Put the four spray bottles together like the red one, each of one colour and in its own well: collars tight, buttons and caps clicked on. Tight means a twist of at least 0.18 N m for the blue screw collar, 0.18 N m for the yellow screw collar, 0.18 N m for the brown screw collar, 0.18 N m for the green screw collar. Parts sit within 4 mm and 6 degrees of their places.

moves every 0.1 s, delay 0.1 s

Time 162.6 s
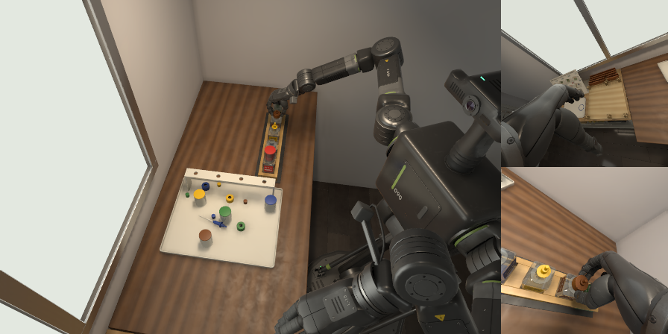C553 R522758526500600500407500537026t515524625i524566626m507564626r490540566l479539559e613674508 L520650285500600500596500529096t515512623i521394624m504394625r487393622l472396602e586657256

Rt500510498i500496499m500497498r500500499l500501499
Rt501516496i499494498m499494497r500500497l500500498
Rt501517496i499492498m499493497l501500497
Rt502517495i498490497m500491497r500500497l501501497
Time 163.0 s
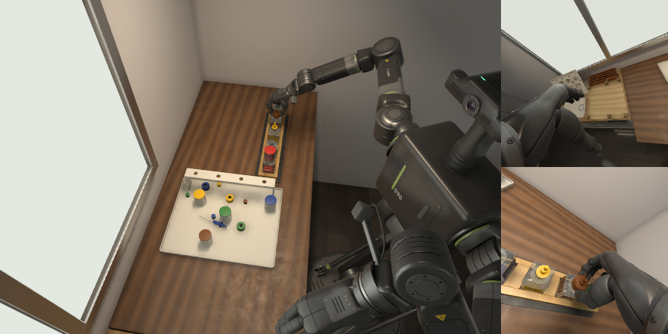C553 R522758526500600500407500537023t515526624i524567626m506563625r490540563l479539557e613674508 L521650285500600500596500529096t515512623i521394624m504394625r487393622l472396602e586657256

Rt502516496m500492497r500500497l501501497
R500499498500505500500r500500497
R500499498500519500500r500500497l500500498e504514500
R500499499500531500500
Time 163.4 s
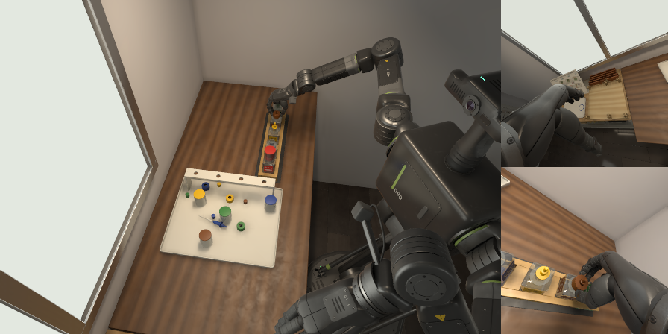C553 R522758526500600500412500547023t515526624i524566626m506563625r490540560l479540554e614676508 L520650285500600500596500529096t515512623i521394624m504394625r487393622l472396602e586657256

R500499499500540500500r500501497l500501498
R499499499500548500500
R499499499500555500500e465513504 Le499500500
R499499499500557499500r500501499l500501499
